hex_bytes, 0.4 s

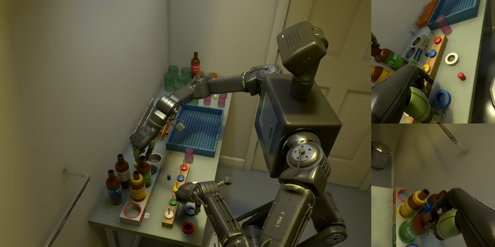R -143 851 806, -12 99 -10, -73 -16 -67, 9, tips 15 31 124, 15 64 125, 7 45 63, -10 43 56, -22 42 51. L 39 975 699, 0 100 -1, 53 -1 -85, 41, tips 15 -8 124, 15 -85 125, 6 -43 74, -10 -40 66, -21 -39 59. Base. Camera 1021, 1 64 77, 100 -2 0

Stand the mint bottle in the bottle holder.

7FC7ED866800800800FFF800800800800800800800800800800800800800800800800800800800800800938800800800800800800800800800800800800800800800800800800
